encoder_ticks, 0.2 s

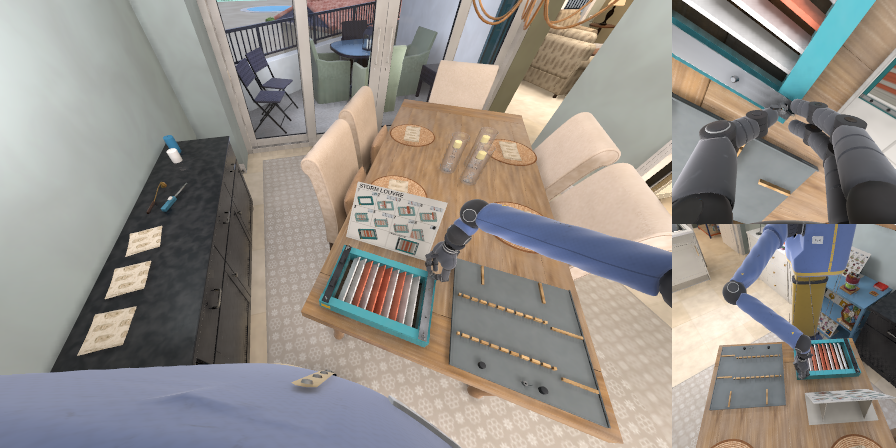R joints 70 36 -98 91 -70 -17 114, 734 -203 90, 0 0 -100, 88 48 0, 14, tips 0 -19 177, 15 18 178, -15 17 178. Torso joints 927. Base. Camera 131 21 974, 61 23 -76, 35 -94 -1
2842,2460,934,3082,1248,1855,3349,14,0,-19,177,15,18,178,-15,17,178,927,0,0,2048

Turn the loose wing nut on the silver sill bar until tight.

2824,2464,961,3084,1234,1842,3570,15,0,-19,177,15,18,178,-15,17,178,928,0,0,2048
